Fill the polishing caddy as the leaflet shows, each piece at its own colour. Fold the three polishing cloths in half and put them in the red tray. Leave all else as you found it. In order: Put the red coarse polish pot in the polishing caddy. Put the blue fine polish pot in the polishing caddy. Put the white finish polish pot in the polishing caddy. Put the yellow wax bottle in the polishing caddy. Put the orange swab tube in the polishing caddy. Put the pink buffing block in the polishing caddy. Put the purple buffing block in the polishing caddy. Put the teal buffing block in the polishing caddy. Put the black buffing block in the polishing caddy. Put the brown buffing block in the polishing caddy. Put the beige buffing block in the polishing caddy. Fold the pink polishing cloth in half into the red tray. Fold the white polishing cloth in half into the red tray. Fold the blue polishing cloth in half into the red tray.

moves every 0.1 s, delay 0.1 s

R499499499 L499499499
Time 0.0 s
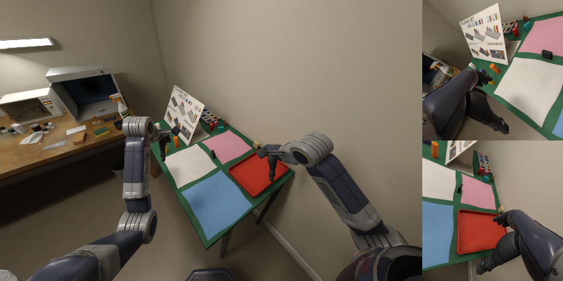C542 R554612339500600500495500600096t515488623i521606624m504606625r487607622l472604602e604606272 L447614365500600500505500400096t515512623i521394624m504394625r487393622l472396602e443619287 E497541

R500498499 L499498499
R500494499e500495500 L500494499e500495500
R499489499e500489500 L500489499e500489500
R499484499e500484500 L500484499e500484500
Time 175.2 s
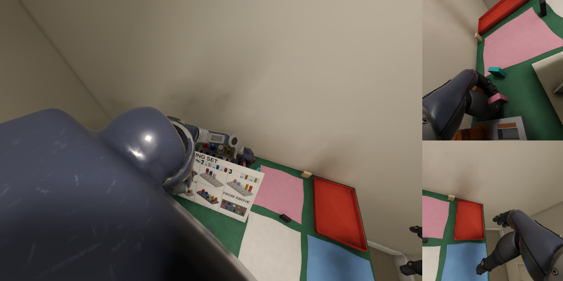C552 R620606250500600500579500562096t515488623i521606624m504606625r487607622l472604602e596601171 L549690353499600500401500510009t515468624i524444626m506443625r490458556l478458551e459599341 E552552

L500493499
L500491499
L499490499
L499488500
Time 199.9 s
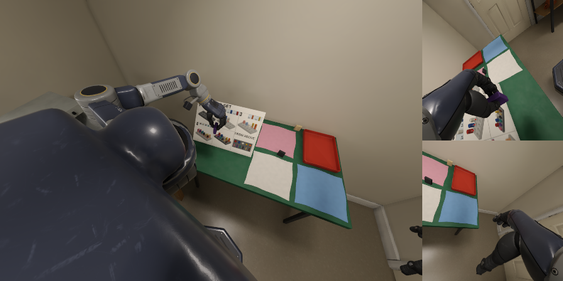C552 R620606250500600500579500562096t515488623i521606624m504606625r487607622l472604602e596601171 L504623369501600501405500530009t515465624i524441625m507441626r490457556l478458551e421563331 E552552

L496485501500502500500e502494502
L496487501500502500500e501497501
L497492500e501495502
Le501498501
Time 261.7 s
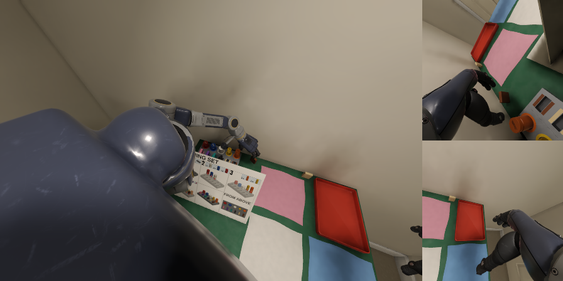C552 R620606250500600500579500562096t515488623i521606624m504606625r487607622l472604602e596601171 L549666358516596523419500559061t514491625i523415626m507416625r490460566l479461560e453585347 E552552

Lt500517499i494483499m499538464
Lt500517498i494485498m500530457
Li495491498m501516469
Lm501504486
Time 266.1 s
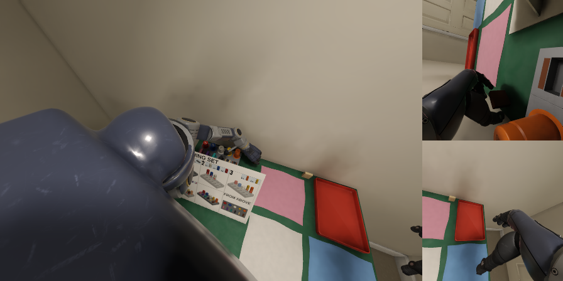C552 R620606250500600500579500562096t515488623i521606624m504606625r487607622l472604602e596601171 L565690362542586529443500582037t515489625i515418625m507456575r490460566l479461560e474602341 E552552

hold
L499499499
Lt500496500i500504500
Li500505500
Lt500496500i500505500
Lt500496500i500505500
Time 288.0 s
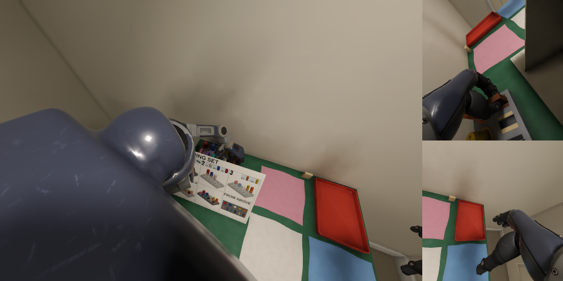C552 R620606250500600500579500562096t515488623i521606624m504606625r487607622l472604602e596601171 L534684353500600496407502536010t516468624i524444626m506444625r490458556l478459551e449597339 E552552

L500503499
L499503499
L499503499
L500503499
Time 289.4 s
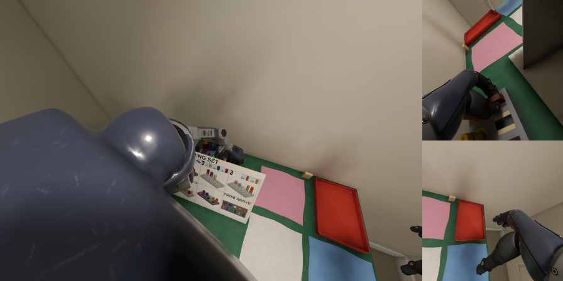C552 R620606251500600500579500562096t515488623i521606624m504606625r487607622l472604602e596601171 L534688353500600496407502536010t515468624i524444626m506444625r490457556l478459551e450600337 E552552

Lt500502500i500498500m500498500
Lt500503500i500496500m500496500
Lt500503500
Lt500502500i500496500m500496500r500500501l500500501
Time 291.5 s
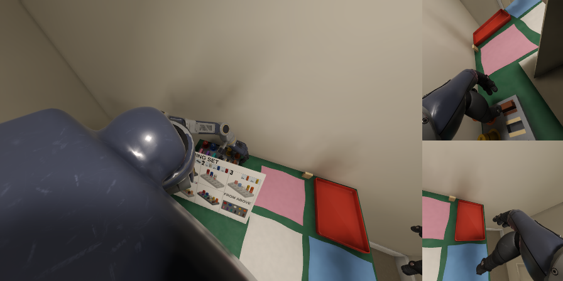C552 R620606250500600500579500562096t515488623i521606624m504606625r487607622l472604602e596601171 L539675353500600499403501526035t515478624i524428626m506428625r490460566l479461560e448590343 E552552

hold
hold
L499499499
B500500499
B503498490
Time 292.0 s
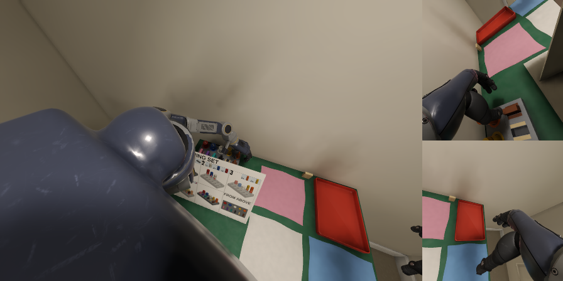C552 R620606250500600500579500562096t515488623i521606624m504606625r487607622l472604602e596601171 L540675354501600500403501524041t515481624i524425625m506425625r490460566l479461560e449590343 E552552

B507495473
B512492455
B515489444
B516488440
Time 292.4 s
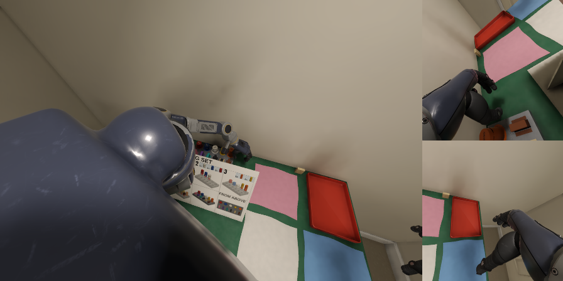C552 R620605250500600500579500562096t515488623i521606624m504606625r487607622l472604602e598601171 L541675354501600500403501524041t515481624i524425625m506425625r490460566l479461560e450590343 E552552

B515489444
B512491454
B508494470
B503498487
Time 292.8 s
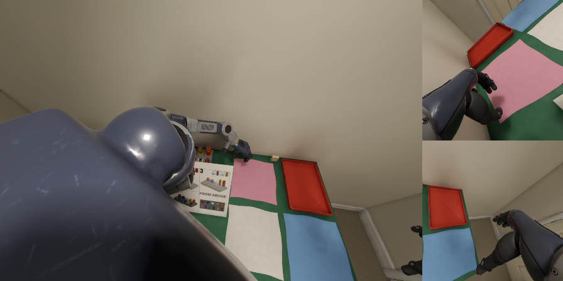C552 R619606250499600500579500562096t515488623i521606624m504606625r487607622l472604602e595601170 L539675354500600500403500524041t515481624i524425625m506425625r490460566l479461560e448590343 E552552

hold
hold
hold
hold
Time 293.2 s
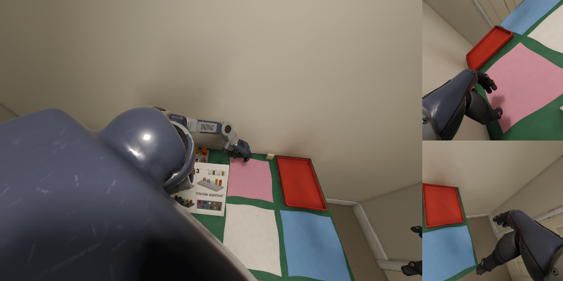C552 R620605250500600500579500562096t515488623i521606624m504606625r487607622l472604602e597601171 L540674354501600500403501524041t515481624i524425625m506425625r490460566l479461560e449590343 E552552

hold
hold
hold
hold
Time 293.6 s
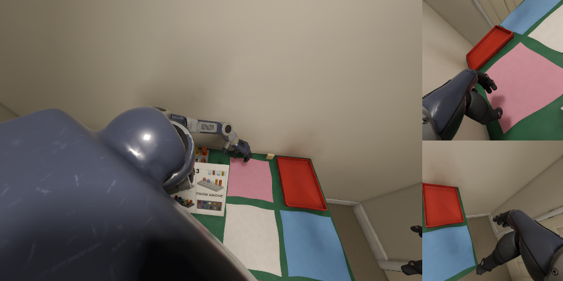C552 R620606251500600500579500562096t515488623i521606624m504606625r487607622l472604602e596601171 L540675354500600500403501524041t515481624i524425625m506425625r490460566l479461560e448590343 E552552

hold
hold
Lt500504501i499495501m499506498
Lt500514502i497484502m499518487
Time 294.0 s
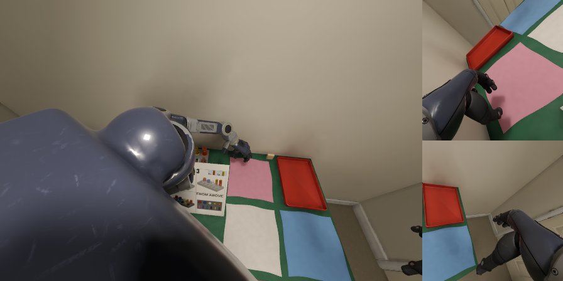C552 R620606250500600500579500562096t515488623i521606624m504606625r487607622l472604602e596601171 L540675354501600500403501524041t515481624i524425626m506425625r490460566l479461560e449590343 E552552

Lt500524500i494478500m499529468
Lt501526498i493477497m500525459
Lt501519497i495484496m501513465
Li497491498m501502484
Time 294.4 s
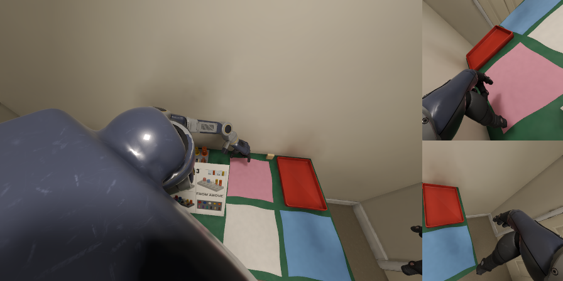C552 R620606250500600500579500562096t515488623i521606624m504606625r487607622l472604602e596601171 L540675354501600500403501524067t515509624i516398625m506457583r490460566l479461560e449590343 E552552

Lm501501494
Lm500500496
hold
hold
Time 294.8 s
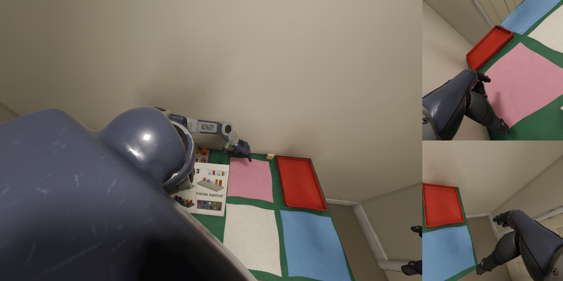C552 R620606250500600500579500562096t515488623i521606624m504606625r487607622l472604602e596601171 L540675354501600500403501524072t515512623i515394624m506457575r490460566l479461560e449590343 E552552

hold
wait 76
L507500501502500499500t500498501i500502501
L515501502504499499500t500495501i500504501
L520501503506499499500
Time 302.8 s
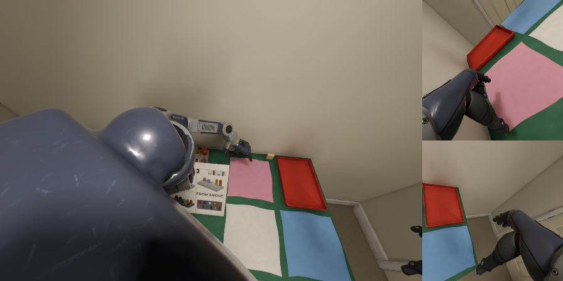C552 R620606250500600500579500562096t515488623i521606624m504606625r487607622l472604602e596601171 L542675354501600502403501524071t515512623i515395624m506457574r490460566l479461560e450590343 E552552

L521501504506499499500t500497501i500503501
L524502504507499499500t500497501
L526502504508499498500t500494502i500502501m500500499r500500499l500500499e526494510
L528503505509498498500t499496500i499502500m500499500r499500500l500499500
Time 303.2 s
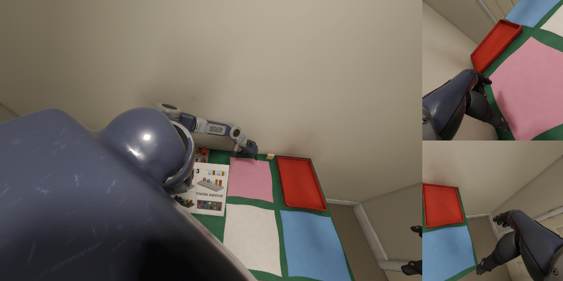C552 R620606250500600500579500562096t515488623i521606624m504606625r487607622l472604602e596601171 L553676357502599511403500523063t516507625i515401626m506457574r490460566l479461560e457589346 E552552

L531503506510498498500t499493499i499506499l500499500
L533503505511498498500t500501500i500499500m500500501
L534503505512498497500t500496501i500504501m500500498r500500498l500500499
L534503503513498497500t500498499i500503499m500501500r501500500l500501500
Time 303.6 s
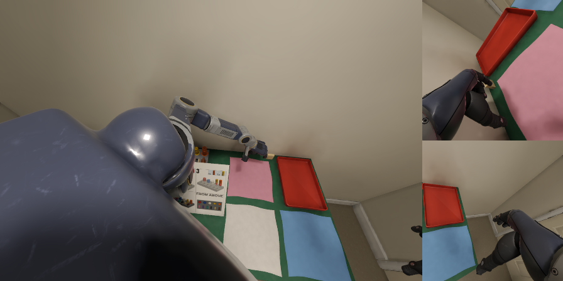C552 R620605250500600500579500562096t515488623i521606624m504606625r487607622l472604602e596601171 L569677361505596529402499519058t515503625i515404626m506456574r489460566l479460559e475586350 E552552

L532504503513498497500t500492499i500508499
L529504504513498497500t500494499i500506499m500500501r500500501
L526504504513497498500t500500499i500501500
L522504504511497498500t500494500i500507500m500500499r500500499l501500499
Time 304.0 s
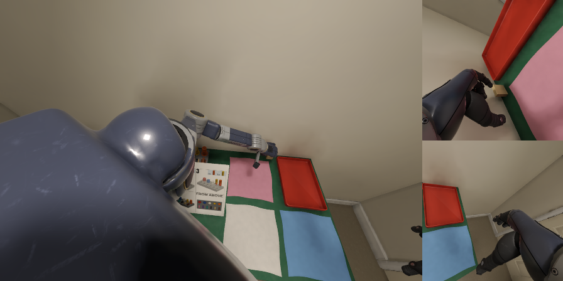C552 R619605250500600500579500562096t515488623i521606624m504606625r487607622l472604602e596601171 L581679363507589544401500517046t515495625i515412626m506457574r490460566l478461559e481596345 E552552

L519503503510498498500t500496500i500503500m500500501r500499500l501500500
L517503503509498498500t500495500i500503500r500499500
L514503502507499499500t500499500i500501500m500500501r500500501
L507502501504499499500t500496500i500506500m500500499r500500499l500500499
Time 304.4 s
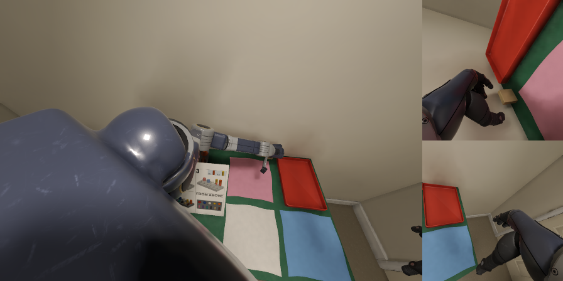C552 R619605250500600500579500562096t515488623i521606624m504606625r487607622l472604602e596601171 L590680365508582556401500514040t515491624i515416626m506457575r490459566l479461559e488606337 E552552

Lt500498500i500501500m500500499r500501500l500499500
L499499500501500500500t500495500i500504500
L499499500t500501500i500498500r500500501l500500501
Lt500501500
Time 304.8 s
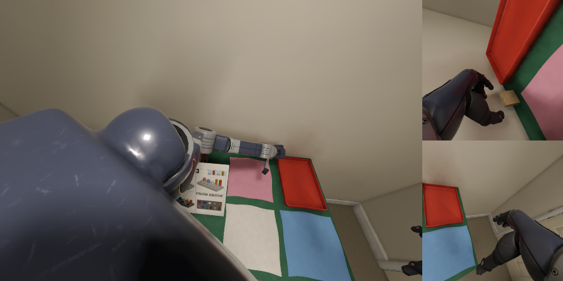C552 R619605250500600500579500562096t515488623i521606624m504606625r487607622l472604602e596601171 L592680365508581558401500514035t515487624i515420626m506457574r490460566l479460559e490608335 E552552

hold
hold
Le503495503
Le506488509
Le508483512
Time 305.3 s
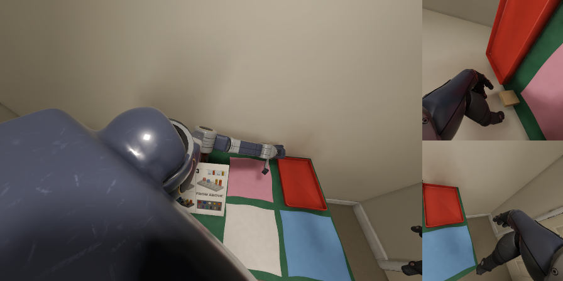C552 R619606250500600500579500562096t515488623i521606624m504606625r487607622l472604602e596601171 L591681365508581559401500514037t515489624i515418626m506457574r490460566l479461560e491606336 E552552

Le510481511
Le511481510
Le511482509
hold
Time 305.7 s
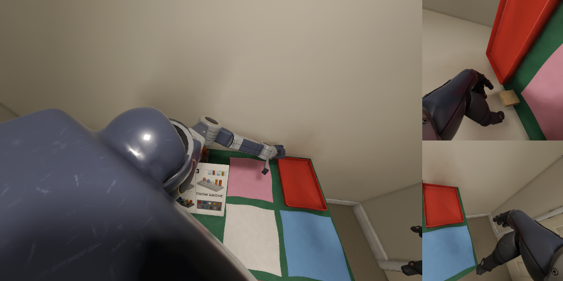C552 R619606250500600500579500562096t515488623i521606624m504606625r487607622l472604602e596601171 L591681365508581559401500514037t515489624i515418626m506457574r490460566l479461560e494600340 E552552

hold
hold
L499500500t500497500i500502500r500500499
L499502501t501492499i501507499m500500498r500500498l500500498
L500504501t500497500i500503500m500500501r500500499l500500499
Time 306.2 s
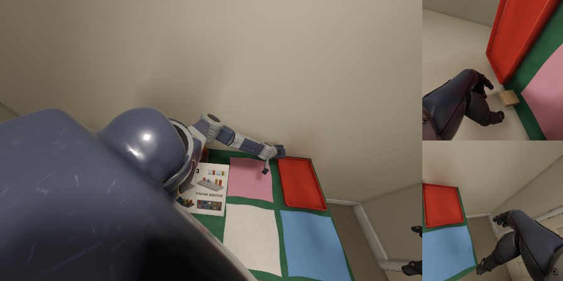C552 R619605250500600500579500562096t515488623i521606624m504606625r487607622l472604602e596601171 L592681365508581558401500514035t515488624i515419626m506457574r490460566l479461560e495597341 E552552

L501505502t500492499i500507499m500500499r500500498l500500498
L500505502t500502500i500498500m500500501r500500501l500500501
L500504501t500502500
L500504501m500500501
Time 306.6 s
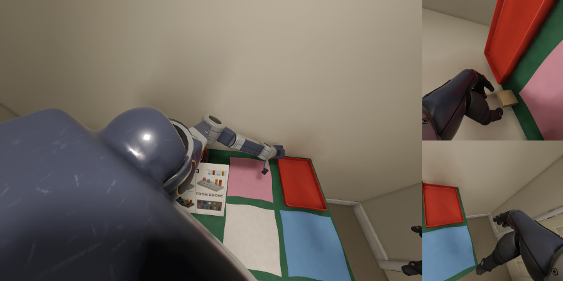C552 R619605250500600500579500562096t515488623i521606624m504606625r487607622l472604602e596601171 L592683366508581558401500514030t515484624i515422625m506457574r490460565l478461559e496599340 E552552

L500505501
L499505501
L499504501
L499504501
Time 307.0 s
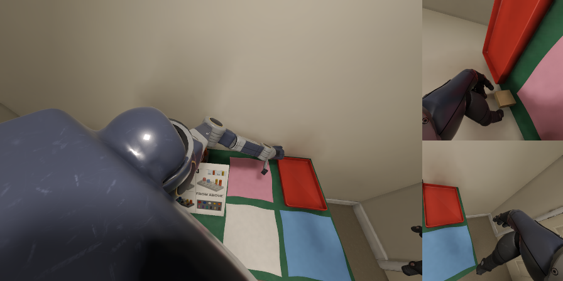C552 R619605250500600500579500562096t515488623i521606624m504606625r487607622l472604602e596601171 L592686367508581558401500514032t515485624i515421625m506457574r490460566l478461560e497600338 E552552

L499505500
L499505501
L499505501
L499505500
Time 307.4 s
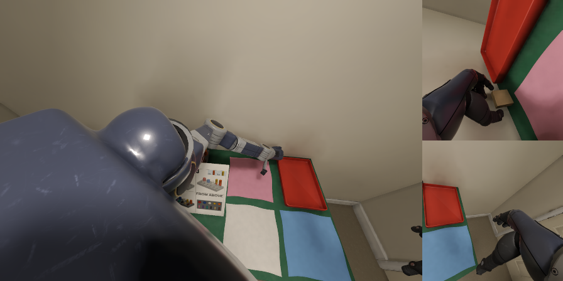C552 R619605250500600500579500562096t515488623i521606624m504606625r487607622l472604602e596601171 L592688367508581558401500514032t515485624i515421625m506457574r490460566l478461560e498601337 E552552

L499504499
L499502500
L499500500
hold
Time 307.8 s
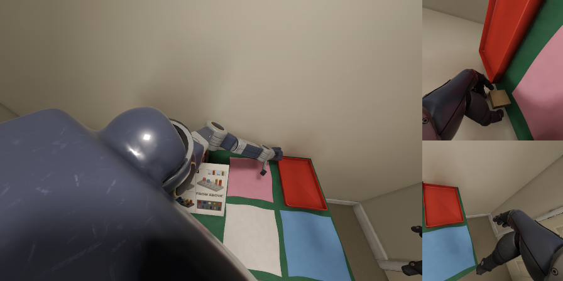C552 R619605250500600500579500562096t515488623i521606624m504606625r487607622l472604602e596601171 L592690368508581558401500514032t515485624i515421625m506457574r490460566l478461560e499603336 E552552

hold
Lt500494500i500505500
hold
hold
Lt500496500i500504500
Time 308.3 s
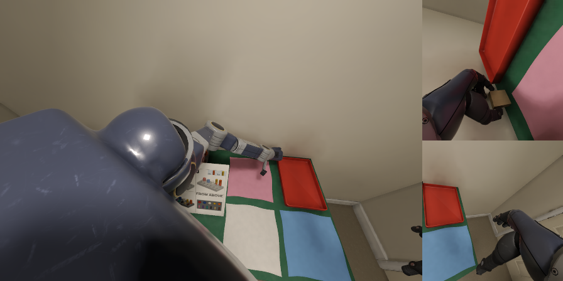C552 R619605250500600500579500562096t515488623i521606624m504606625r487607622l472604602e596601171 L592690367508581558401500514025t515481624i515425625m506457574r490460566l478461560e499603336 E552552

Lt500497500i500504500
Lt500497500i500504500
Lt500498500i500502500
Lt500493499i500507499m500500498r500499498l501500498
Lt501488498i501511498m500500497r500500497
Li501512497m500500497l501499497
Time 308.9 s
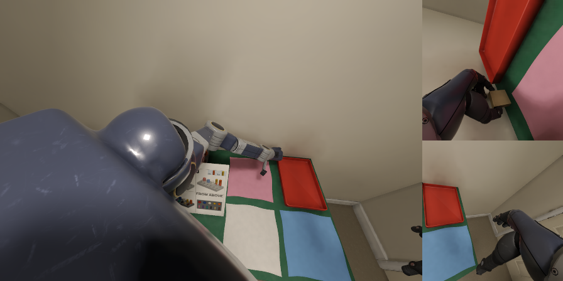C552 R619605250500600500579500562096t515488623i521606624m504606625r487607622l472604602e596601171 L592690367508581558401500514022t515479624i515427625m506457574r490460566l479461559e499603336 E552552

Lt501486497i502514497m500500497r500500497
Lm500500497r500500497l501500498
Li501513498m500500497r500500497l500500498
Lm500500497r500500497l500500498
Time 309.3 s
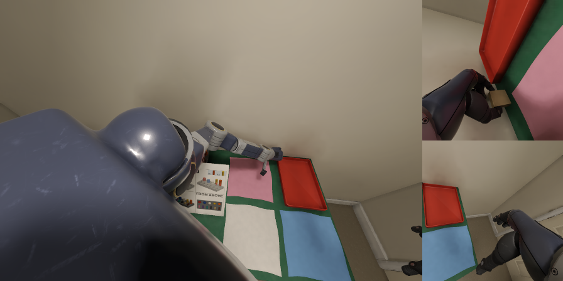C552 R619605250500600500579500562096t515488623i521606624m504606625r487607622l472604602e596601171 L592690367508581558401500514021t515478624i516428625m506457570r490460562l479460556e499603336 E552552

hold
Lm500500497r500499497l500499498
hold
Lm500500497l500499498
L499498499i502514497m500499498r499499498l500499498
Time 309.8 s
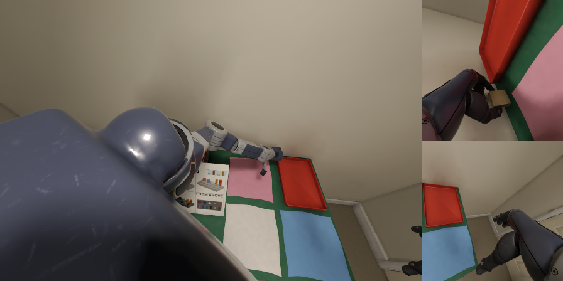C552 R619605250500600500579500562096t515488623i521606624m504606625r487607622l472604602e596601171 L592690367508581558401500514021t515478624i515428626m506457565r491459558l479459553e499603336 E552552

L499497499
L498496500
L498494499499500499500t500487498m500499499r500498499e501492505
L498489497498502500500e500485510
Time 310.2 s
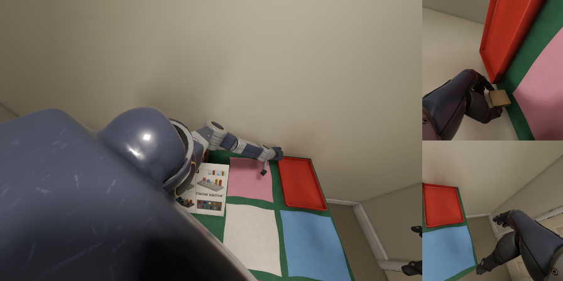C552 R619606250500600500579500562096t515488623i521606624m504606625r487607622l472604602e596601171 L592689367508581558401500513021t515478624i515428626m506456563r490458556l478458551e498601337 E552552

L496485495497505501500e499480514
L494483494496507501500e498474517
L492483494495508501500e500468518
L490483493494509501500e503465517
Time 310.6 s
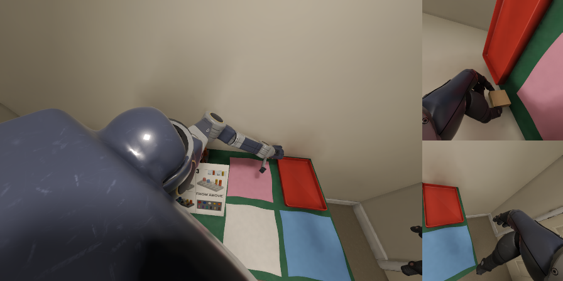C552 R619606250500600500579500562096t515488623i521606624m504606625r487607622l472604602e596601171 L591684365511583555402500520022t515478625i515428626m506455562r490457556l478458551e497594342 E552552

L489485492494510501500e505462514
L487488491496511501500e503468511
L485492490498512501500
L484494490499513501500
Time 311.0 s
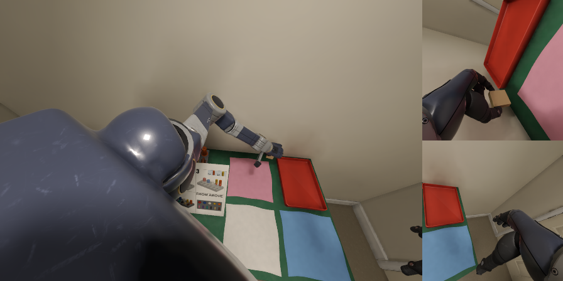C552 R619606250500600500579500562096t515488623i521606624m504606625r487607622l472604602e596601171 L587678362518587546406501535022t515478625i515428626m506455562r490457556l478458551e496580349 E552552

L485495491499513500500
L485497492500511500500
L486498493500510500500
L488498495500509500500
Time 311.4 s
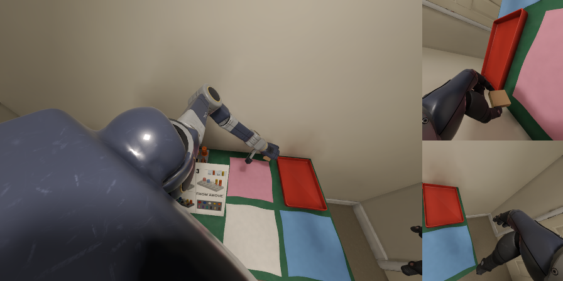C552 R619606250500600500579500562096t515488623i521606624m504606625r487607622l472604602e596601171 L580676357526587541415500553022t515478625i515428626m506455562r490457556l478458551e491574352 E552552

L490499496500507500500
L494500497
hold
L499499499
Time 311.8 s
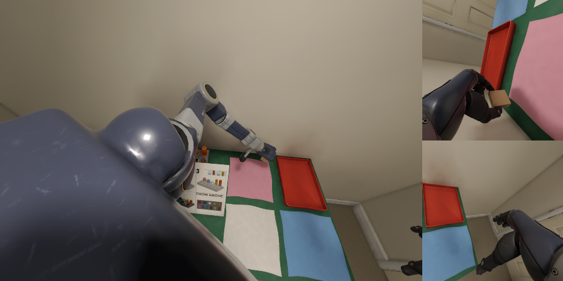C552 R620606250500600500579500562096t515488623i521606624m504606625r487607622l472604602e596601171 L577675356529587539420500560022t515478625i515428626m506455562r490457556l478458551e490573352 E552552

hold
L498499499500501500500
L496500498500503500500
L493502497501506499500
L490502496501507499500e496501501
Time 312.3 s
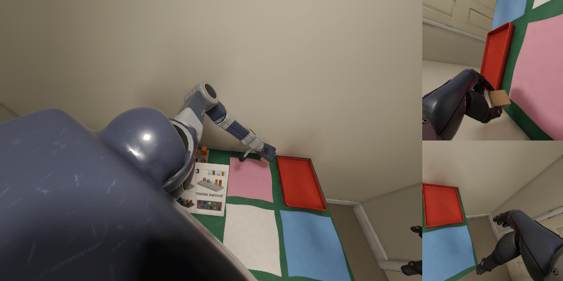C552 R619606250500600500579500562096t515488623i521606624m504606625r487607622l472604602e596601171 L577676356530587538421500561022t515478625i515428626m506455562r490457556l478458551e490573352 E552552

L489502495501508499500e496500501
L488503494501510498500e495502500
L486504494501511498500
L484504494501512498500
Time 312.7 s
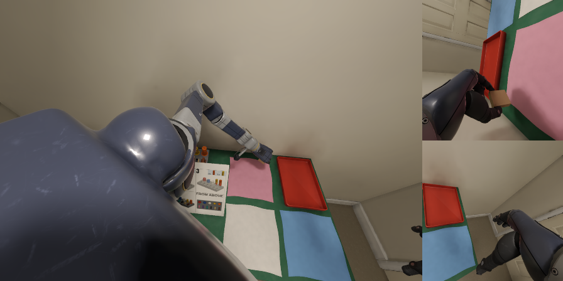C552 R619606250500600500579500562096t515488623i521606624m504606625r487607622l472604602e596601171 L572677353538586535431501573022t515478625i515428626m506455562r490457556l478458551e486574353 E552552

L484504493502513498500
L484505493502513498500e489508500
L484505493501512498500e486511499
L485504493501512498500e487510498
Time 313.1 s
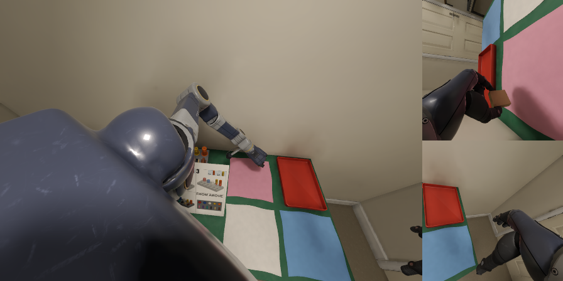C552 R620606250500600500579500562096t515488623i521606624m504606625r487607622l472604602e596601171 L566679351546584530444501583022t515478625i515428626m506455562r490457556l478458551e482575353 E552552

L486503495501511498500e490508498
L487503495501510499500e492507498
L489503495501509499500
L491502496501507499500
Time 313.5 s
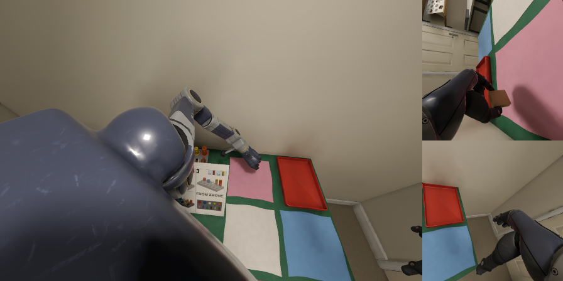C552 R620606250500600500579500562096t515488623i521606624m504606625r487607622l472604602e596601171 L561681348552582523459501591022t515478625i515428626m506455562r490457556l478458551e476579352 E552552

L492502496501506499500e497505499
Le497505499
L498500499500501500500
hold
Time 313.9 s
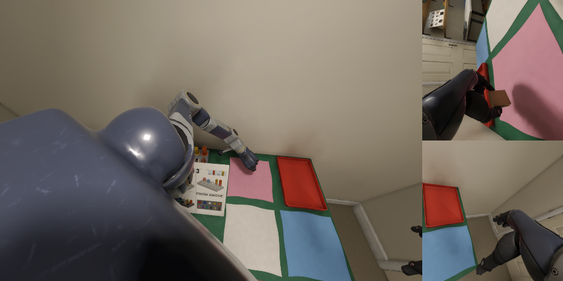C552 R620605250500600500579500562096t515488623i521606624m504606625r487607622l472604602e596601171 L558681347556581519467500595022t515478625i515428626m506455562r490457556l478458551e474581352 E552552

hold
B500500502
B497502512
B493505528
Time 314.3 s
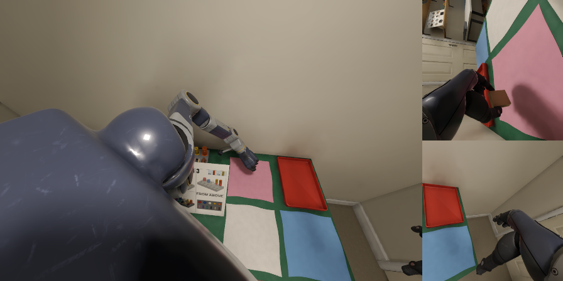C552 R619606250500600500579500562096t515488623i521606624m504606625r487607622l472604602e595601171 L557682347555581519468500595022t515478625i515428626m506455562r490457556l478458551e473581352 E552552

B489507545
B486509556
B485510560
B487509556
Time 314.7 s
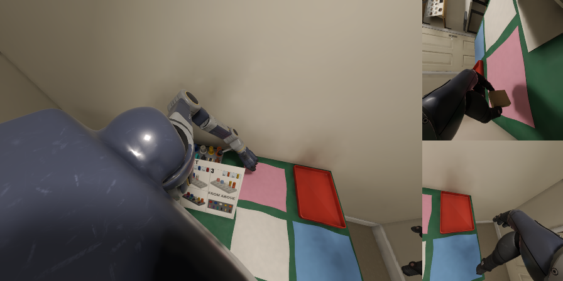C552 R619605250500600500579500562096t515488623i521606624m504606625r487607622l472604602e595601168 L557681347555581519467500595022t515478625i515428626m506455562r490457556l478458551e477581352 E552552

B489507546
B493505530
hold
L502499498
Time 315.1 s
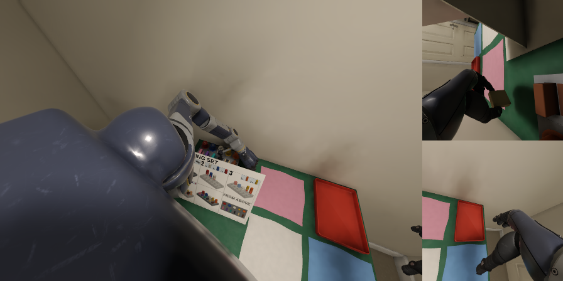C552 R620605250500600500579500562096t515488623i521606624m504606625r487607622l472604602e597601170 L558681347556581519468500595022t515478625i515428626m506455562r490457556l478458551e476581351 E552552

hold
hold
hold
hold
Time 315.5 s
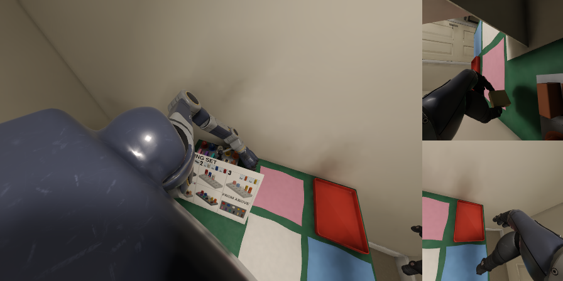C552 R619606250500600500579500562096t515488623i521606624m504606625r487607622l472604602e596601171 L558681347555581519468500595022t515478625i515428626m506455562r490457556l478458551e474581352 E552552

L497501500500502500500
L496504500500505500500e502507498
L496506499500508500500e501510496
L495507500500508500500
